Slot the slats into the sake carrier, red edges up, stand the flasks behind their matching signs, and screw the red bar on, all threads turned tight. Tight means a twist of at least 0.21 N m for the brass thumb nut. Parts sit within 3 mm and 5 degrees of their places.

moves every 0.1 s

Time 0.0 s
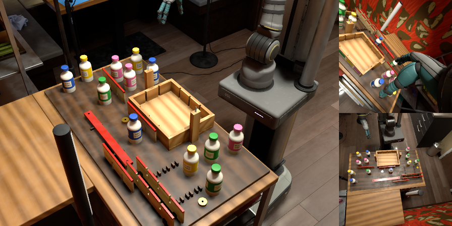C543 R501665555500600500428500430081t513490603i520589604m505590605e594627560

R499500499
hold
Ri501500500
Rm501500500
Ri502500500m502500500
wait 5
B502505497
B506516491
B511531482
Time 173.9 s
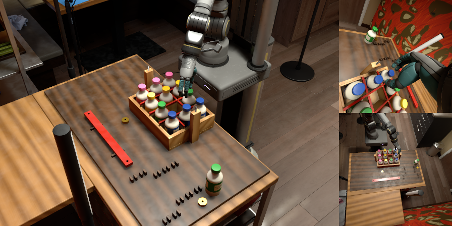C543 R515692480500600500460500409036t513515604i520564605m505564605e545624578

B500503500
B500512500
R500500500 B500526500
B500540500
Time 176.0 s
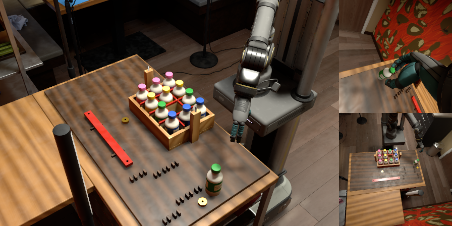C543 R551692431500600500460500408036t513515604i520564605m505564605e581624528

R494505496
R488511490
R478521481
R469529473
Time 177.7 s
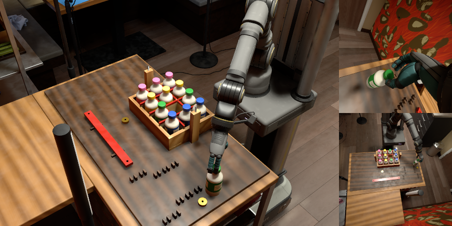C543 R535711417500600500460500408033t513516604i520562605m505562605e570631508

R499516500i500495500
R500512501t500504500i500495500m500495500
R500507500t500504500i500495500m500495500
Rt500504500i500495500m500495500
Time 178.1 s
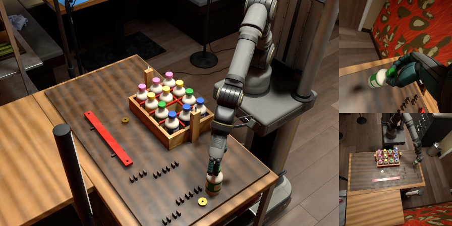C543 R535714417500600500460500408024t513520605i520557606m505557605e569632507

Rt500501500i500499500m500499500
Rt501511497i499495498m500496498
Rt502522493i498490497m499491496
Rt503529489i498486495m499487494
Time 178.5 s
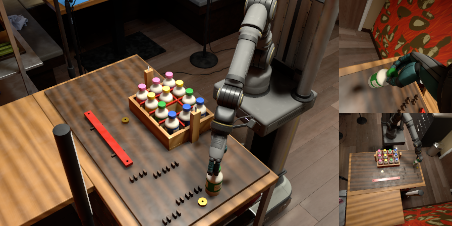C543 R535714417500600500460500408021t513522604i520556605m505556605e569632507

hold
Ri498485495m500486494
hold
R499499501
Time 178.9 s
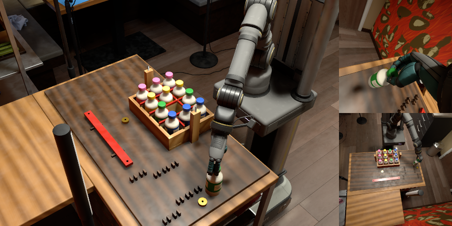C543 R535714417500600500460500408020t513522604i521555605m505555605e569632507

R499492501
R499483501
R498470503
R496460508500499500500
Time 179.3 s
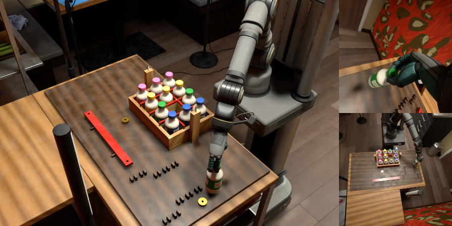C543 R535711417500600500460500408020t513522604i521555605m505555605e570631508

R491455523500498500500
R485453538500496500500
R480454552500495500500
R478455559500494500500
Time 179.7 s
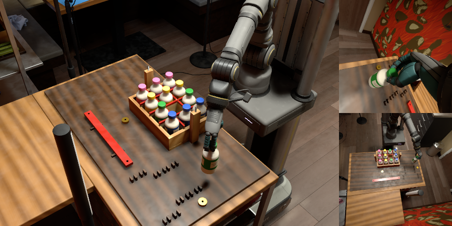C543 R532698425500600500462500407020t513522604i521555605m505555605e572627518

R476455561500494500500
R476455562500494500500
R476454562500494500500
R476455563500493500500
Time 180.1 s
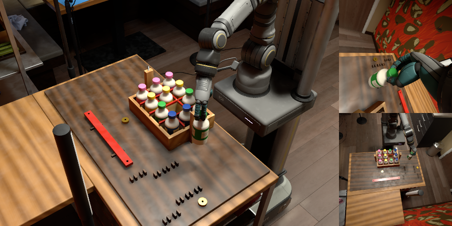C543 R524683446500600500469500405020t513522604i521555605m505555605e579624530

R475457564500493500500
R474463566500493500500
R473476569500493500500
R472492571500493500500
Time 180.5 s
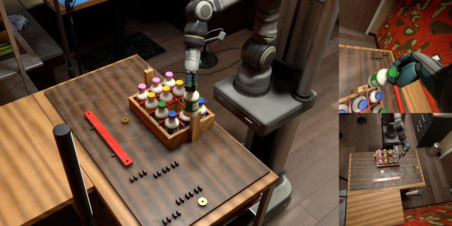C543 R516673466500600499476499403020t513522604i521555605m505555605e584624536

R472509571501493500500
R473523568501493499500
R476537561501494499500
R480546551500495500500
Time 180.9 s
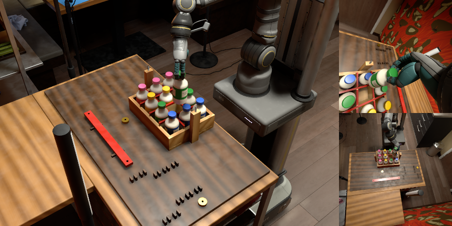C543 R509678484500600500482500402020t513522604i521555605m505555605e583624538

R486547536500497500500
R492541522
R496527510
R498515504
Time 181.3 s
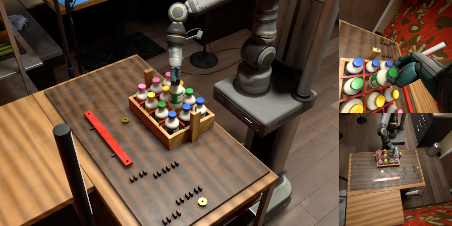C543 R506691493500600499485499401020t513522604i521555605m505555605e580624537

hold
hold
Rt504528489m500487495
hold
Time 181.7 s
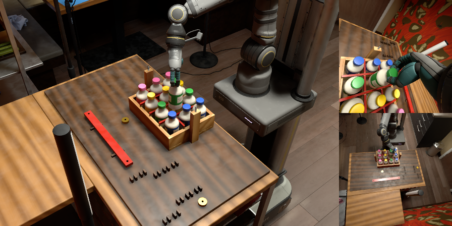C543 R506692493500600500485500401020t513522604i521555605m505555605e580624536

hold
R500502500
R500506501
R500515501
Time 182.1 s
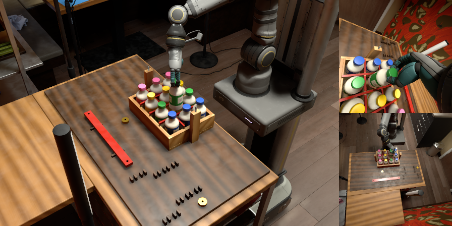C543 R506693493500600500485500401021t513522604i521555605m506555605e580624536

R500523501
R500531501
R500535500
R500535500
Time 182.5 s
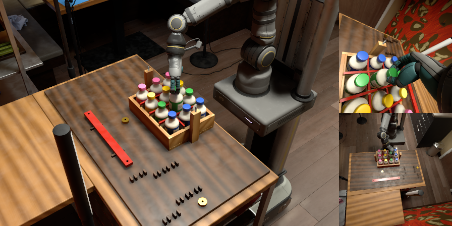C543 R506703493500600499485500401021t513522604i521555605m506555605e577624535

R500531500
R499524500
R499517500
R499511500
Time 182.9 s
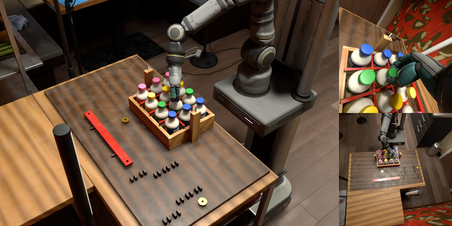C543 R506710493500600500485500401021t513522604i521555605m506555605e574625532

R500507500t502522492i498489496m499490496
R500505500t501508498i499496499m500496499
Rt500499500i500501500m500501500
Rt500499500i500501500
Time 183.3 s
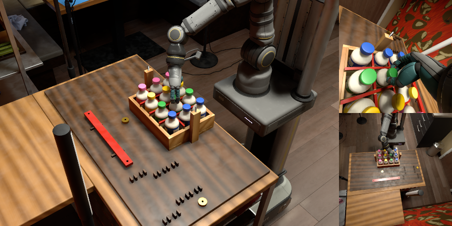C543 R506711493500600499485499401024t513521604i521557605m506557605e573625532

Rt500498500i500502500m500502500
Rt500498500i500502500m500502500
Rt500494500i500505500m500505500
Rt500495500i499506500m500507500
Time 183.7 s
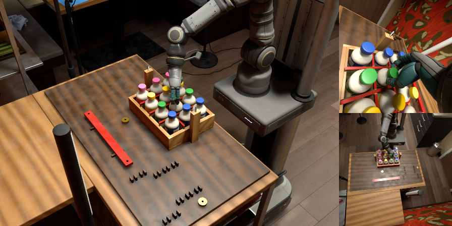C543 R506712493500600500485500401031t513517604i521561605m506561605e573625532

Ri499504500m500504500
Rt500499500
hold
R499498500
R499491500
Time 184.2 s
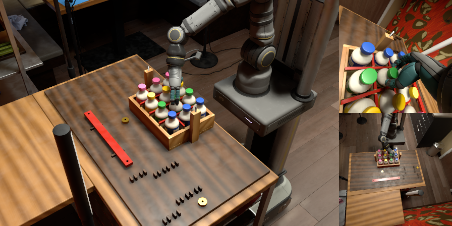C543 R506712493500600500485500401036t513515604i520564605m506564605e573625532

R497483500
R489479496500504500500
R476480492500508500500t500498500i500502500m500502500
R460486485500514500500
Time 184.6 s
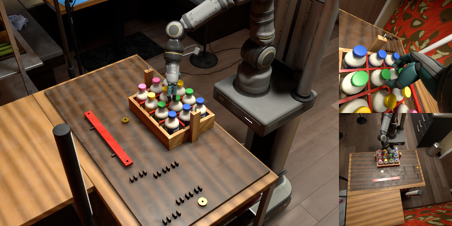C543 R502706492500600500480500402038t513514604i520564605m506565605e574625532

R446493480500519500500
R437501477500523500500
R433507475500524500500
R433516476500524500500
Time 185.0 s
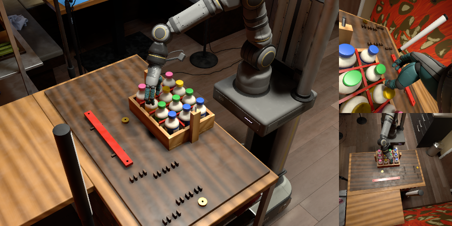C543 R484706485501600500459500409040t513513604i520565605m506566605e564627525

R435525476500524501500
R437532477500523501500
R439537478500523501500e458534466
R439539479500522501500e459539465
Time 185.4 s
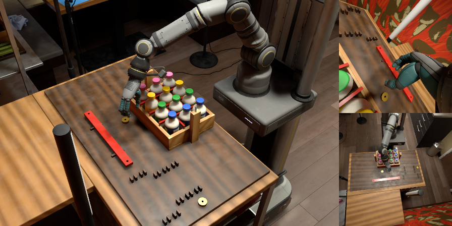C543 R466715478501600500439501421040t513513604i520565605m506566605e551635516

R440540479500522501500
R443539479500521501500
R448537481500519501500
R461533486500515501500
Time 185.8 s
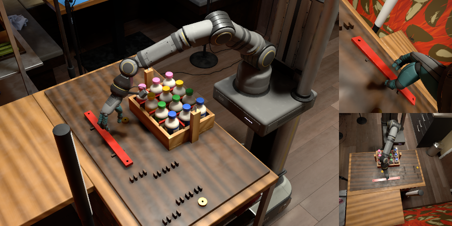C543 R449726472501600500423501436040t513513604i520565605m506566605e539649506

R474528491
R487519496
R493511499
R497504500499501501500
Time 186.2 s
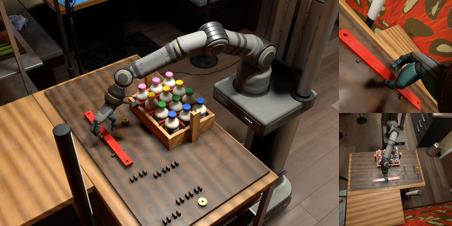C543 R444732470501600500420501440040t513513604i520565605m506566605e535657503

hold
R500500500
hold
R500501500
R500505500
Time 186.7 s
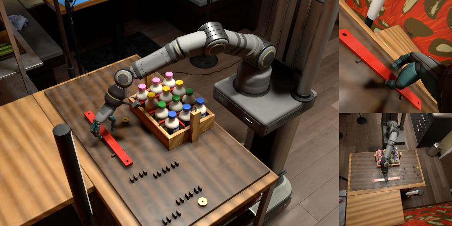C543 R444733470500600500420500441040t513513604i520565605m506566605e534657503

R500510500t500503500i500497500m500497500
R500514500t500505500i500495500m500495500
R500515500t500505500i500495500m500495500
R500511501t500505500i500495500m500495500
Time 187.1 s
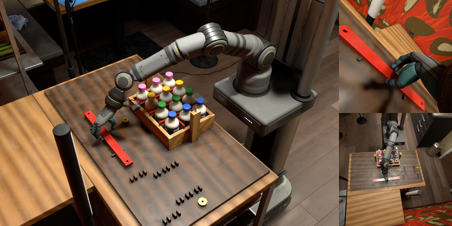C543 R444736470500600500420500440032t513517604i520561605m506562605e533658503

Rt500504500i500495500m500495500
Rt500504500i500495500m500495500
Rt500501500i500495500m500495500
Rt500502500i500499500m500499500
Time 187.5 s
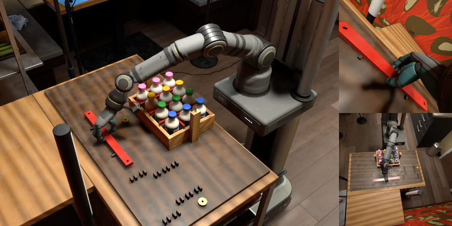C543 R444738470500600500420500441025t513519605i520557606m506557606e533659503

Rt500507498i499498499m500498498
Rt501513497i499496499m499496498
Rt501513497
Ri499494498m499494498
R500500500m500494498
hold
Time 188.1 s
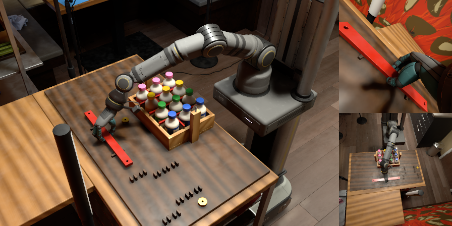C543 R444738470500600500420500440023t513520604i520557605m505557605e533659503

hold
hold
hold
R501500500
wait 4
R500492500
R501483501
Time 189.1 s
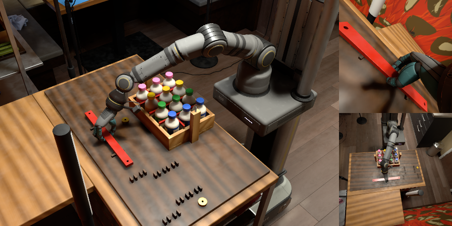C543 R444737470500600500420500440023t513520604i520557605m505557605e533659503

R506470504
R515461508
R528455515
R541453521
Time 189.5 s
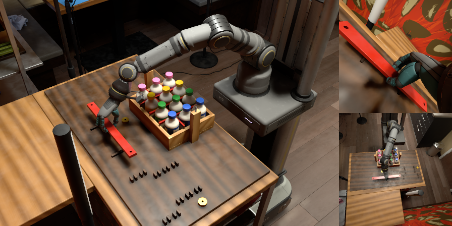C543 R449726473500600500420500441023t513520604i520556605m505557605e538651504

R551453525e549448518
R556454528
R558456529
R559457530
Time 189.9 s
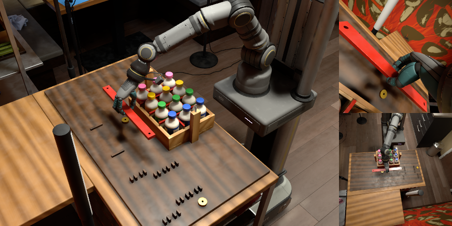C543 R465712481499600499420499441023t513520604i520556605m505557605e553636511

R560460531
R562463532
R563467532
R564470532
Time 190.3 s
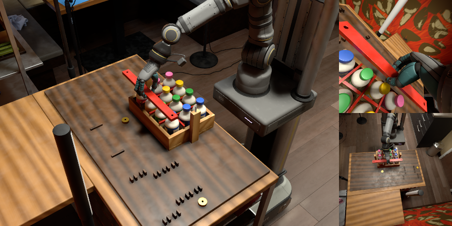C543 R484701490499600499420499441023t513520604i520556605m505556605e570626527

R559474530
R552478527
R538488520
R525498513
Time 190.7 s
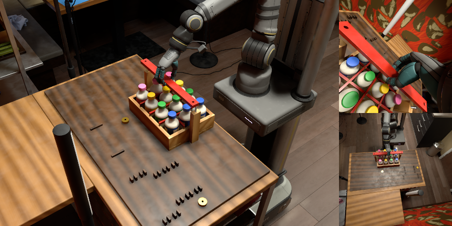C543 R499695498500600499420499440023t513520604i520556605m505556605e585625547

R512503507
Rt500512497i500494499
hold
hold
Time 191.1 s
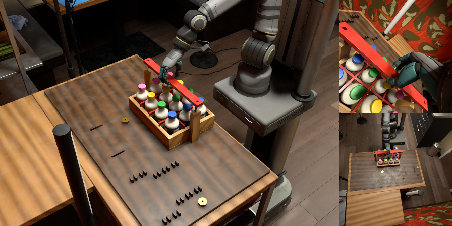C543 R501696499500600500420500440023t512520604i520556605m505557605e588626549

R500500500
hold
hold
R498503500500501499500
R497506501
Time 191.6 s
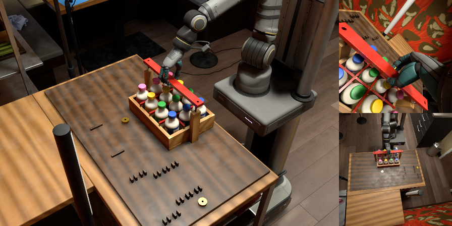C543 R501696499500600500419500441023t512520604i520556605m505557605e588626549

R497508501500502499500
R498507501
R499506500
R499505500
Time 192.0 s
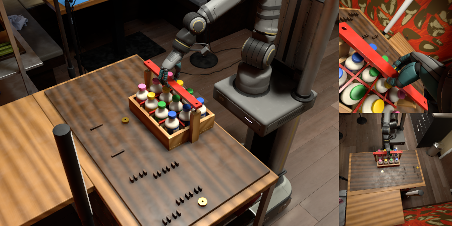C543 R501699499501600500419501442023t512520604i520556605m505557605e587626548

R499505500
R499505500
hold
hold
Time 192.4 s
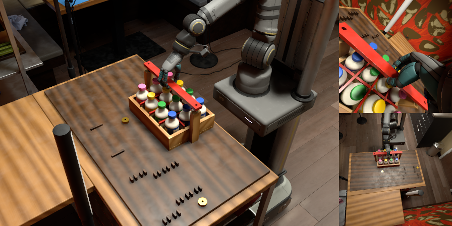C543 R501700499501600500419501442023t512520604i520556605m505557605e587626548

hold
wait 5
R499505499
R499510499
R499513500t502512498m500495499
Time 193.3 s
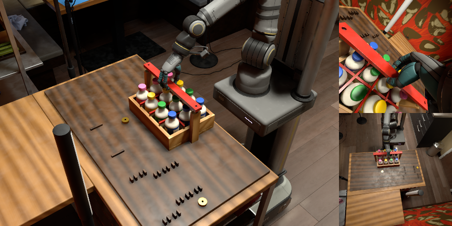C543 R501702499501600500419500442023t512520604i520556605m505557605e586626547

R499513500t501509498i499496499m500496499
R499510500t500503500i500498500m500498500
Rt500499500i500501500m500500499
Rt500499500i500501500m500501500
